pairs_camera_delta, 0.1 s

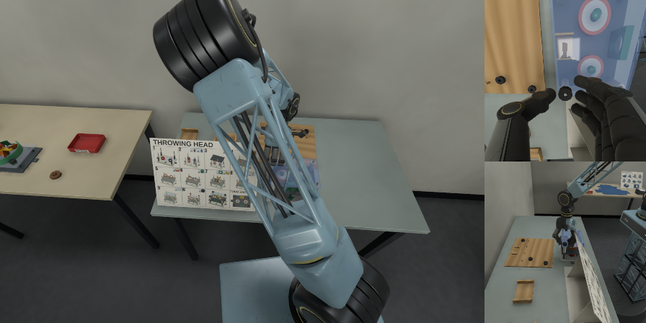R 134 -25 965, 0 62 78, -16 77 -61, 35, tips 0 -29 175, 30 24 177, 0 29 178, -30 24 177. Base. Camera 1714, 0 -62 -79

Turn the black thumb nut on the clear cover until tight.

position x=+0 y=-1 z=-1 rotation rx=+0.0 ry=-3.1 rz=-3.9 grip=-1 thumb thumb_x=+0 thumb_y=-1 thumb_z=+1 index index_x=+0 index_y=+2 index_z=+1 middle middle_x=+0 middle_y=-2 middle_z=+0 ring ring_x=+0 ring_y=+2 ring_z=+1 | base forward=+0 left=+0 turn_left=+0.0
